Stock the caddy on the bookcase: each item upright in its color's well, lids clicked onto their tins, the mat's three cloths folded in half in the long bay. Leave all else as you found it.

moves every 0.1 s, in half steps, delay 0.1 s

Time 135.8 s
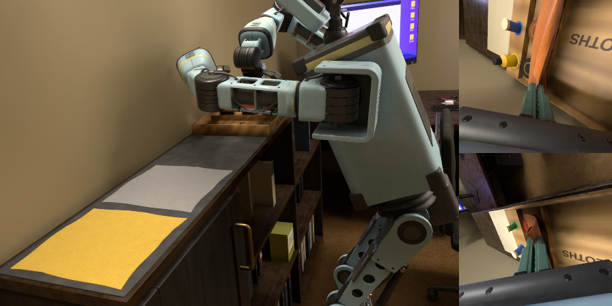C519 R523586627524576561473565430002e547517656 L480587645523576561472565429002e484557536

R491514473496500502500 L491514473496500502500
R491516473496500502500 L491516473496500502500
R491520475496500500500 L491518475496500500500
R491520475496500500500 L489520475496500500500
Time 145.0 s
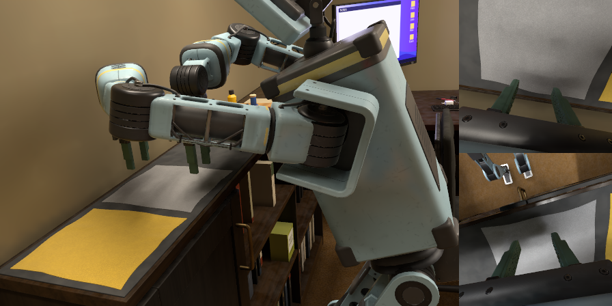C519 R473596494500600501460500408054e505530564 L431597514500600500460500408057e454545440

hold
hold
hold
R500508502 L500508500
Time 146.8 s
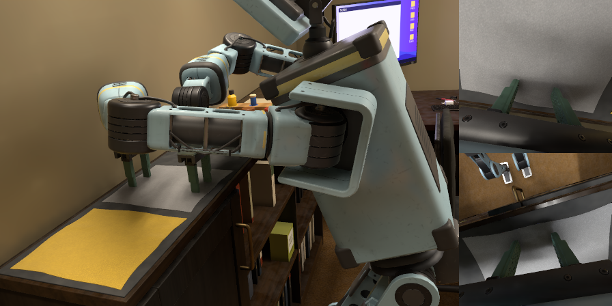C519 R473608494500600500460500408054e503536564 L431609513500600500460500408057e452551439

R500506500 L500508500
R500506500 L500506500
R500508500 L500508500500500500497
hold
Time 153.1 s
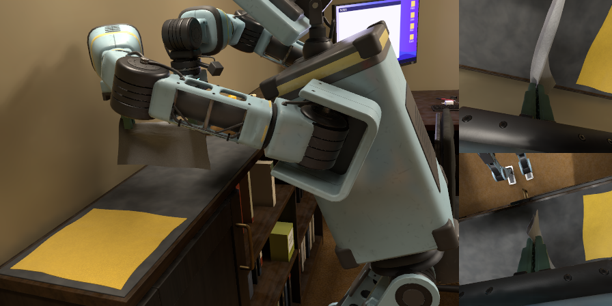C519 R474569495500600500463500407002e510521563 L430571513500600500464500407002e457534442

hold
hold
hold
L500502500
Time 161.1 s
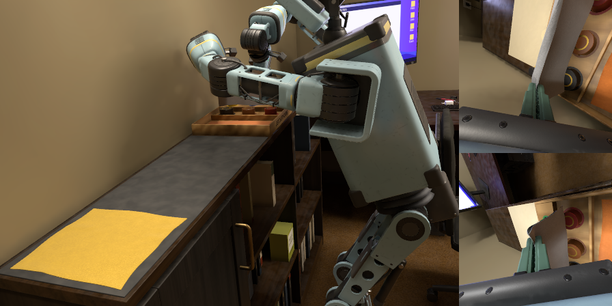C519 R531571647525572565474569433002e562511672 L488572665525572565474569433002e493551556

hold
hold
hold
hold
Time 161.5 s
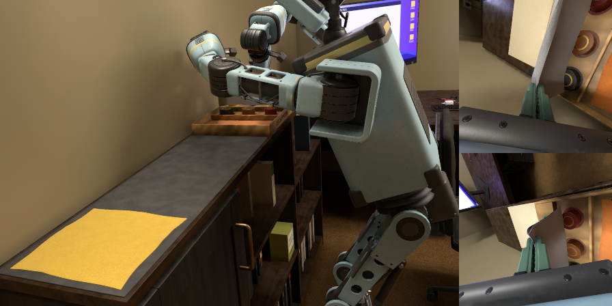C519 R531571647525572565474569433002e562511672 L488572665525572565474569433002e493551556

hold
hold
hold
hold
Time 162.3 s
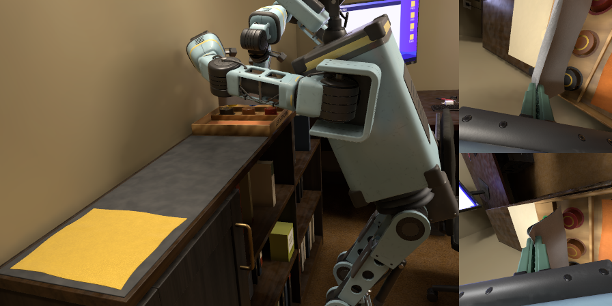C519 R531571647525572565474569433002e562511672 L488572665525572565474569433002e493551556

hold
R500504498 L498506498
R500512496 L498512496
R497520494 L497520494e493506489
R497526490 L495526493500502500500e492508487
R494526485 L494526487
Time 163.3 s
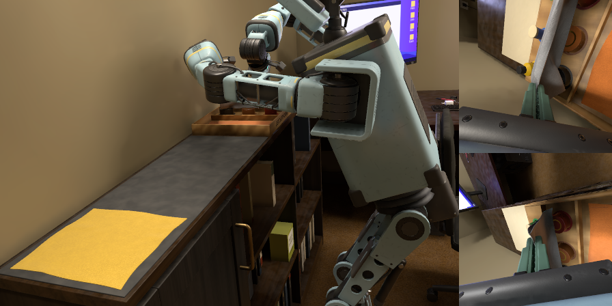C519 R529579642525572565474569433002e555513667 L486580659525572564474569433002e488555549

R491512473 L489512473
R491514471498500500500 L491512473
R491512471 L489512473498500502500
R491512471498500500500e485500476 L489512473496500502500
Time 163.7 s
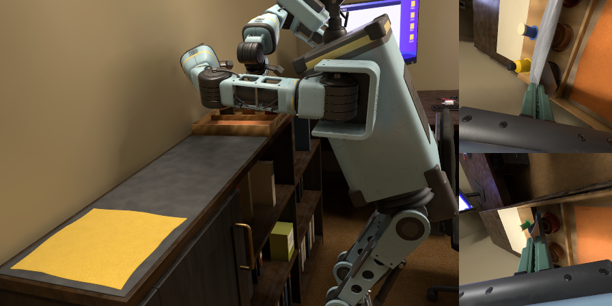C519 R527582636525573563473568432002e550515662 L484583653525573564473569432002e485557543

R491512473496500500500 L489512471
R489512473496500502500 L489512471496498500500
R489512471496500502500 L489512471
R491512471496500500500 L489510473496500502500
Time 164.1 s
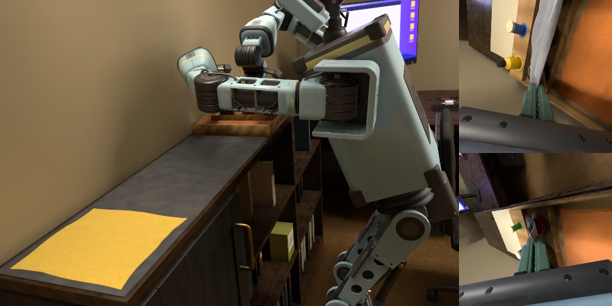C519 R525584630524575562473566430002e547516658 L482585647524575562473566430002e483558538

R491512471496500500500 L489512471496500502500e491496479
R491514473496500502500 L489514473496500502500e493496479
R491516473496500502500 L489516473496500500500e493500479
R491518473496500500500 L491518475496500500500
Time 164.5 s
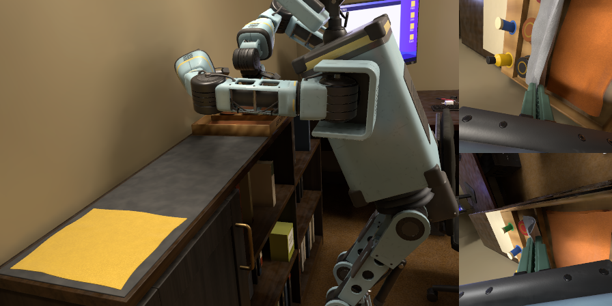C519 R522587624523577560472564428002e544517654 L479588641523577560472564428002e481558533

R491520475496500500500 L489520475496500502500
R491516475496500502500 L489518475496500502500
R491518475496500502500 L491520475494500503500
R491520477496500500500 L491520477
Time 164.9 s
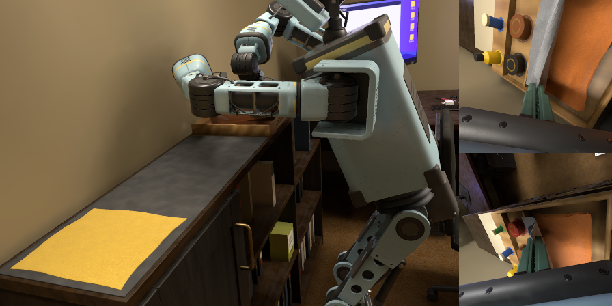C519 R520591618522579557471562427002e540520650 L477592636522579557471561426002e480559529

R491522479494500501500 L491522477496500500500
R491524479 L491524477496500500500
R493524479496500502500 L492524481496500502500
R493524479496500502500 L492524481496500502500
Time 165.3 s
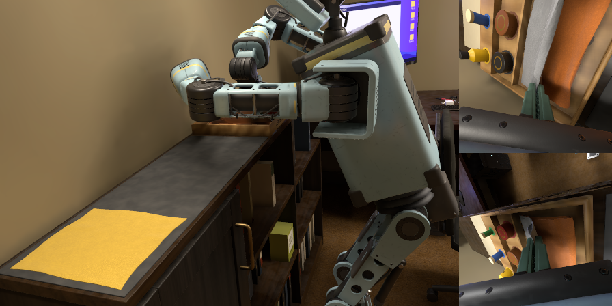C519 R518596614522581555471559425002e537523648 L475597631522581555471559425002e479561525

R494524481 L492524483
R494526485496500500500e490510483 L494524485496500500500
R494524487 L494524487
R497518490 L495518489
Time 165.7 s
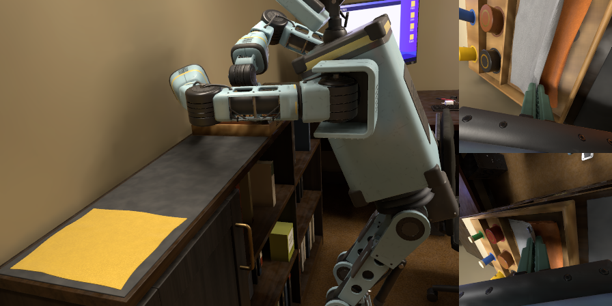C519 R517601610521582553470557423002e535526645 L474602627521582553470557423002e479563523

R499512494498500500500 L497514492498500502500
hold
R500502500
hold
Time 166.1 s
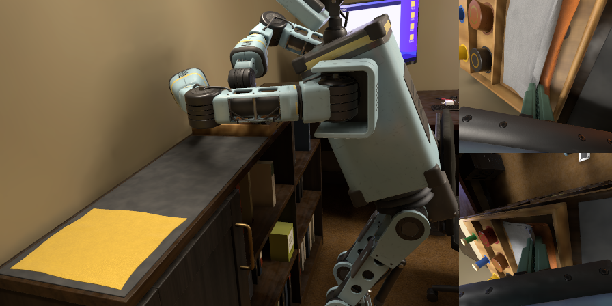C519 R516603609520583552470556423002e535527644 L473605626520583552469556423002e479564522

hold
hold
R500500500500500500512 L500500500500500500512
hold
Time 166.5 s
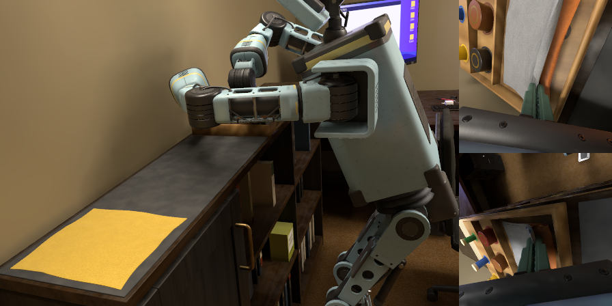C519 R516603609520583552470556423009e535527644 L473605626520583552469556423002e479564522

hold
hold
hold
hold
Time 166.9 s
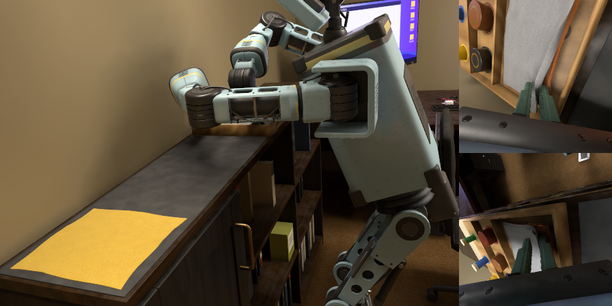C519 R516603609520583552470556423014e535527644 L473605626520583552469556423014e479564522

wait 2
R499492494 L498492496
R496484486 L497484488
R493474479 L494476481500498500500
R491470475500500502503 L491470475500498498503
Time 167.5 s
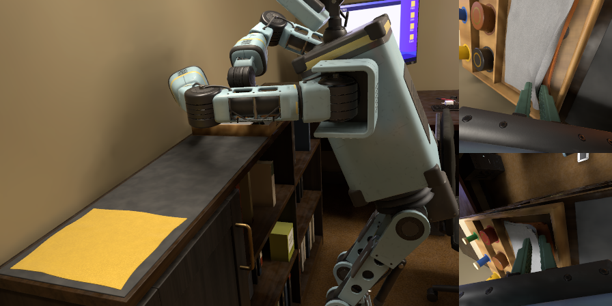C519 R516600606520583552470556423014e535526642 L473602624520583552470556423014e478563520

R491466471496500502500 L489466471496498500500
R488466469494500503505 L490466469494500503507e498470486
R488466469490500503500 L490466469490500503500e501466488
R488468467488500503506 L488468467488500503505e503468488
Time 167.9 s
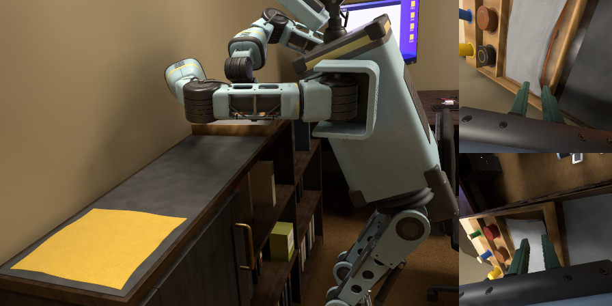C519 R513593600519585548469552420021e536523639 L470594617519585549469552420022e478557516

R486474463487500506500 L486474463486500504500
R483482458483500506506 L483480458483500506506
R482492454481500506500 L482492454481500506500
R482500452481500508505 L482500452479500509506
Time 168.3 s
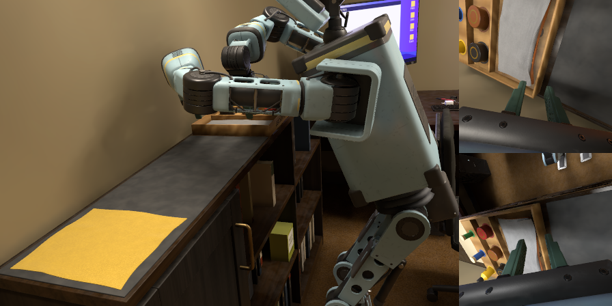C519 R510589591515591538467540415033e536523638 L467590609515591538468541415033e479552514

R482508452479500509500e497504492 L482508450479500509500
R482510452479500509505 L482508450479500507505
R482512452479500509500 L482512452479500507500
R480512450477500509506 L482510452477500509505e503484494
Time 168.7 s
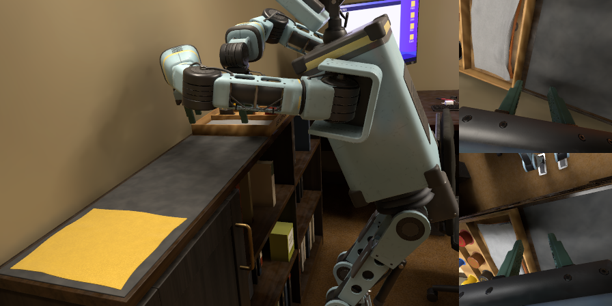C519 R506591580509597523465525410043e534525636 L462592598509597523466525410044e479549511

R480512452477500509500 L482512450477500509500e503482494
R482510452479500509505 L482510452479500509505e503484492
R484510453481500506500 L484510453481500506500e503490490
R485508457483500506500 L485508457483500506500
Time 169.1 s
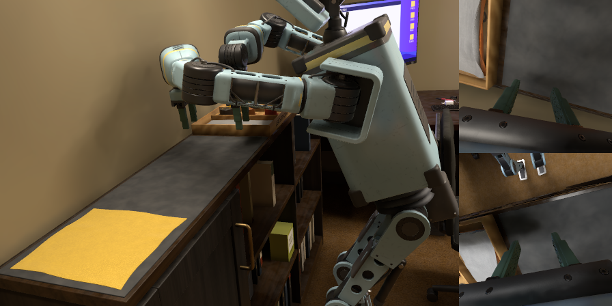C519 R502593570503600508464508407054e533528635 L459594588503600508464508407054e480546509

R486506469487500506500 L488504469487500506500
R492506481491500505500 L494506481490500503500
R497502490494500503500 L497502492494500501500
L500500496498500500503
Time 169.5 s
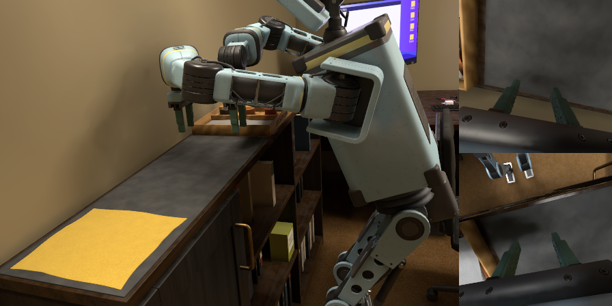C519 R500594565500600500464500407054e532529635 L457595583500600500464500407054e480545509

L500500500
hold
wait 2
B500501500
B500502500
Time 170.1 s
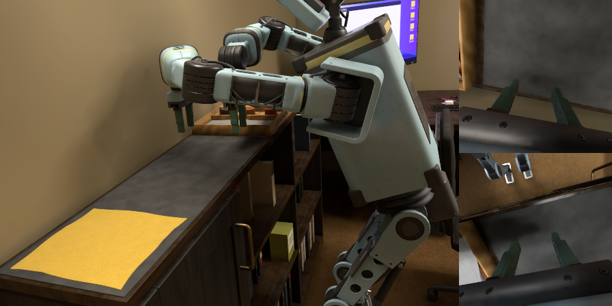C519 R500594565500600500464500407054e532530635 L457595583500600500464500407057e480545509

B500505500
B500507500
B500509500
R500500498 B500512500
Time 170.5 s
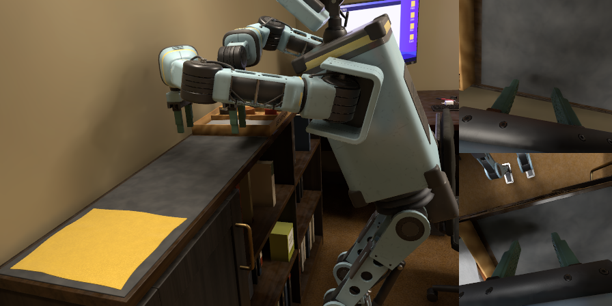C519 R499594563500600500464500407054e531530632 L456595581500600500464500407057e479545506

B500514500
B499517500
B499519500
B500521500
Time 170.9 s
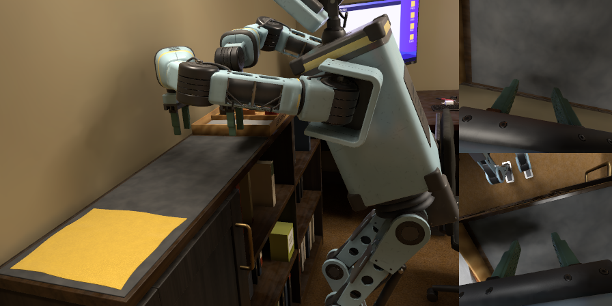C519 R497594557500600500464500407054e528530625 L454595575500600500464500407057e476545500

B500522500
B500524500
B500526500
B499528501
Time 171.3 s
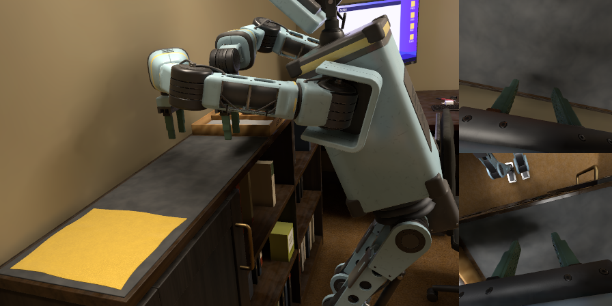C519 R493594548500600500464500407054e525530616 L450595565500600500464500407057e473545490

B499531501
B499532500
B500533500
B500534500
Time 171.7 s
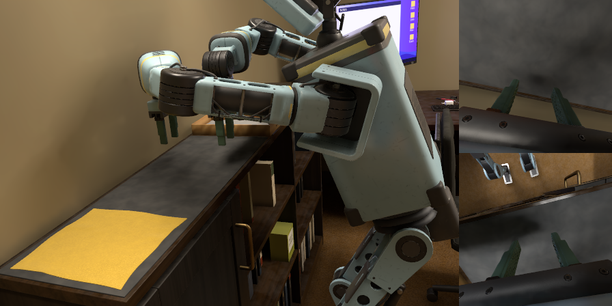C519 R489594535500600500464500407054e520530603 L445595552500600500464500407057e468545477

B500536500
B499536500
B499538500
B499539500
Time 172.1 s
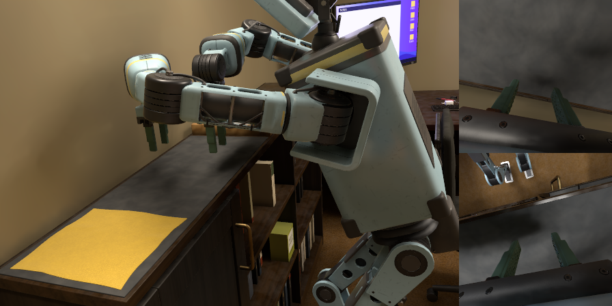C519 R483594520500600500464500407054e514530588 L440595538500600500464500407057e462545462

B500539500
B500540501
B499540501
B499540500
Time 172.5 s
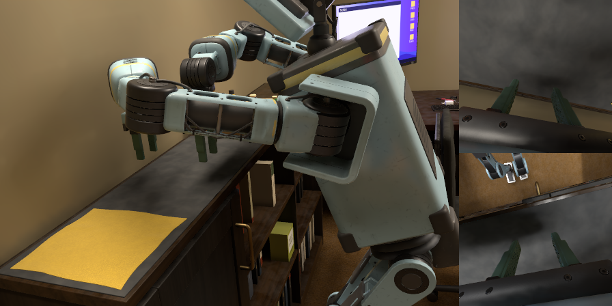C519 R477594504500600500464500407054e508530572 L434595522500600500465500406057e456545446

B499541500
L500500500 B499541500
B500541500
B500540500
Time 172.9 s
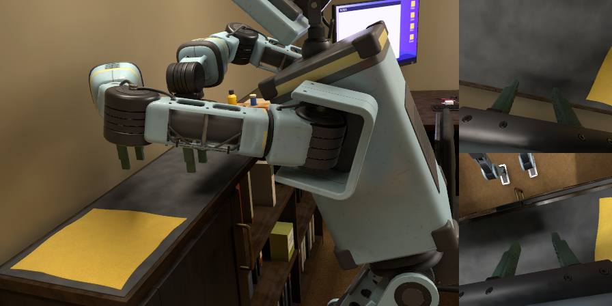C519 R471594488500600500464500407054e502530555 L428595505500600500465500406057e450545429

B499540500
B499539500
B499538500
B500538501
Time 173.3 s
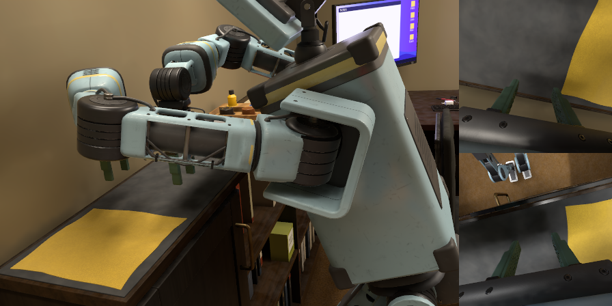C519 R465594472500600500464500407054e496529539 L422595489500600500465500406057e444545413

B500537501
B500535500
B499534500
B499533500
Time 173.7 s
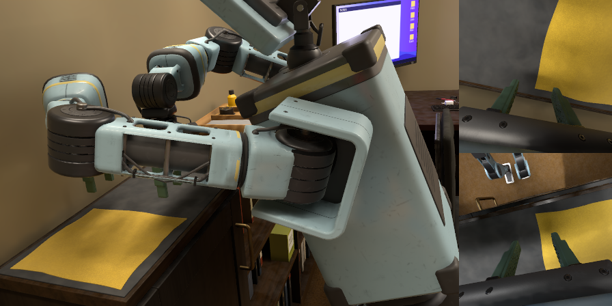C519 R459594457500600500464500407054e490530525 L416595474500600500465500406057e439545399

B499531500
B500530500
B500528500
B500526500
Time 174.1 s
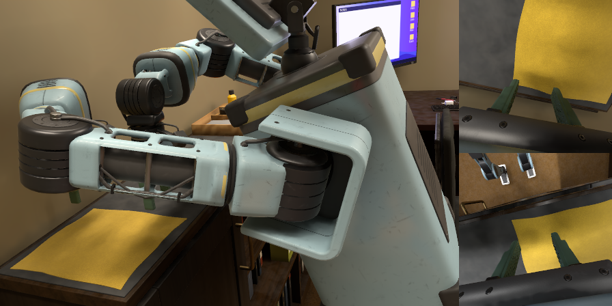C519 R455594444500600500464500407054e486529513 L411595462500600500465500406057e434545386

B499523500
B499521500
B500520500
B500518500
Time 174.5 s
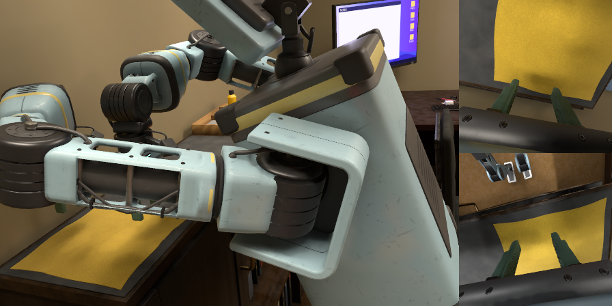C519 R451594435500600500464500407054e482529504 L408595452500600500465500406057e431545378

B500516501
B500514501
B500511500
B500508499
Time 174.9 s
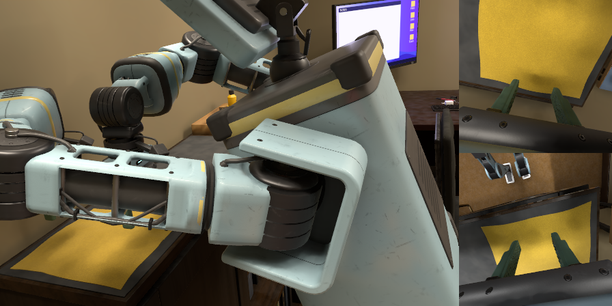C519 R449594428500600500464500407054e480529498 L406595446500600500465500406057e429545372

B500506500
B500504500
hold
hold
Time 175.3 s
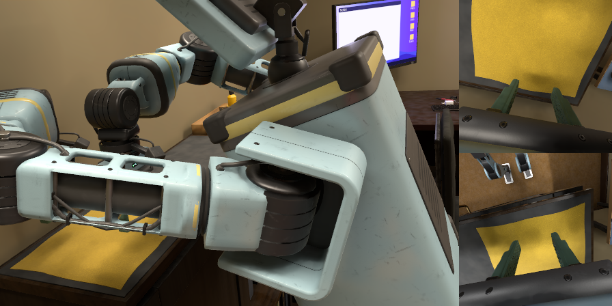C519 R448594426500600500464500407054e480530496 L405595444500600500465500406057e428545370

hold
hold
hold
hold
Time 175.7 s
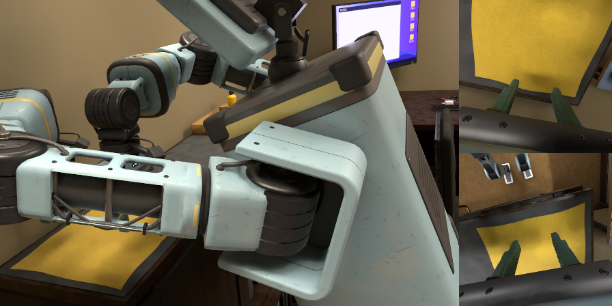C519 R448594427500600500464500407054e480530496 L405595444500600500465500406057e428545370

R500510502 L500510502
R500520504 L500520504
R503534508 L501534508
R503542510 L501542510
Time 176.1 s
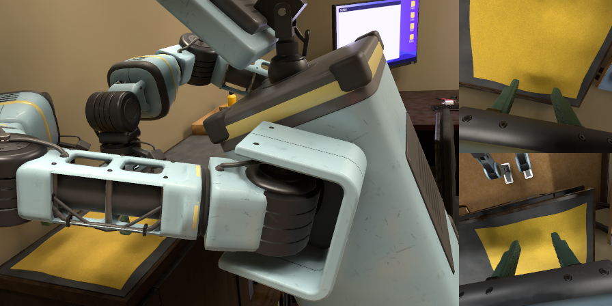C519 R448597427500600500464500407054e479531497 L405598445500600500465500406057e428547371

R501546510 L501546510500502500500
R501542508 L501542508
R503532506 L501532506
R502522504 L500520504
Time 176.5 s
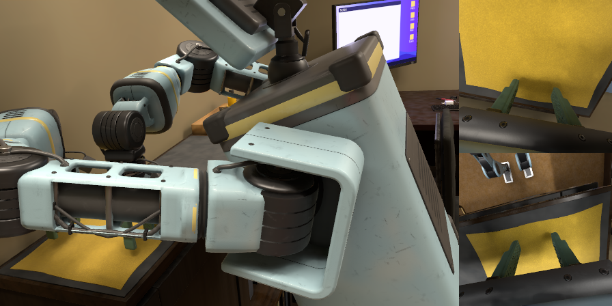C519 R449606429500600500464500407054e477536499 L405607446500600500464500407057e427552372

R500510502 L500510502500500502500
hold
hold
hold
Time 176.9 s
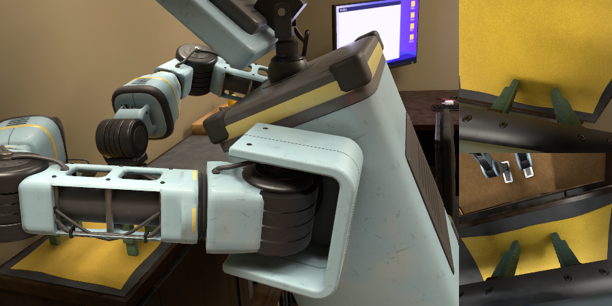C519 R449608429500600500464500407054e477536499 L405609447500600500464500407057e427552372

L500500500
R500502500 L500502500
R500504500 L500506500
R500506500 L500508500
R500508500 L500506500
R500508500 L500508500500500500497
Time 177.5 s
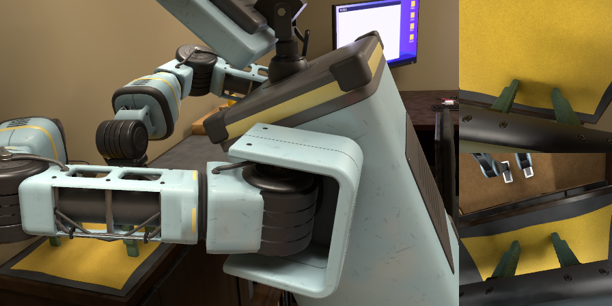C519 R449609429500600500464500407054e477537499 L405610447499600500464500407057e427553372

R500508500 L500508500500500498509
hold
R500508500500500498496 L500508500500500500495
hold
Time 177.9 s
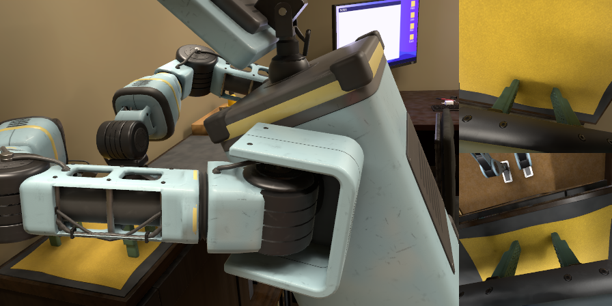C519 R449609429500600500464500407054e477537499 L405610447500600500464500407056e427553372

L500506500
R500506500
R500506500502500500494 L500506500500500498494
hold
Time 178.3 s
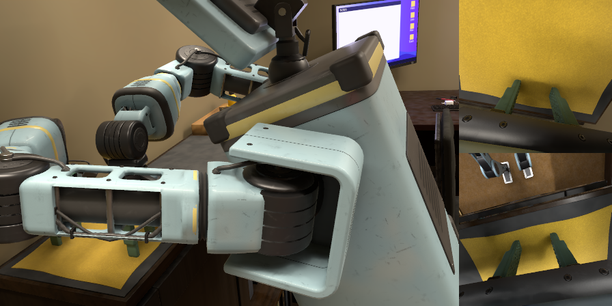C519 R449609429500600499464500407046e477537499 L405610447500600500464500407045e427553372

R500506502500500500494 L500506500500500500494
hold
R500506502502500500494 L500506500500500500494
hold
